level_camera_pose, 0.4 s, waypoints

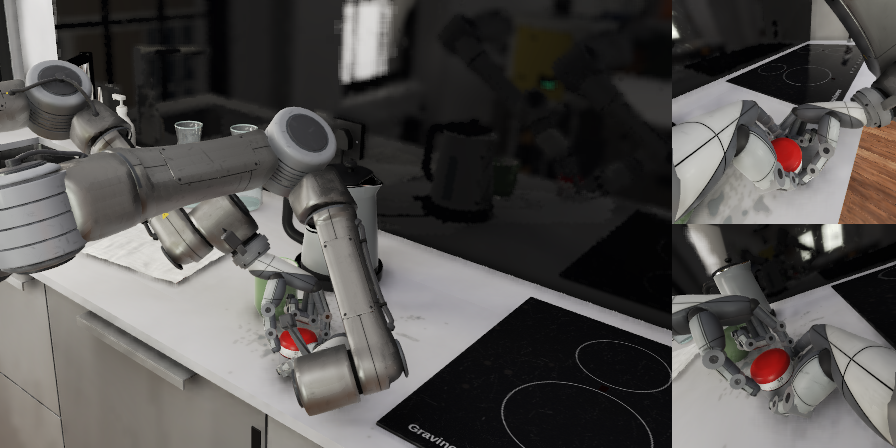R -24 640 968, -54 57 61, 75 0 66, 36, tips 13 15 134, 16 86 136, 7 48 68, -11 46 60. L -29 608 970, 11 88 -46, -97 0 -23, 35, tips 13 -16 134, 16 -85 135, 7 -48 67, -11 -47 60. Camera 661, 2 39 92, 100 -5 0
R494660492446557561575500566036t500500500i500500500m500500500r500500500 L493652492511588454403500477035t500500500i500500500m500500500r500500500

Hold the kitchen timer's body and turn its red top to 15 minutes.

R494660492446557561575500566021t497523495i503475496m500499500r500499501 L493652492511588454403500477020t501475495i503523496r500501500
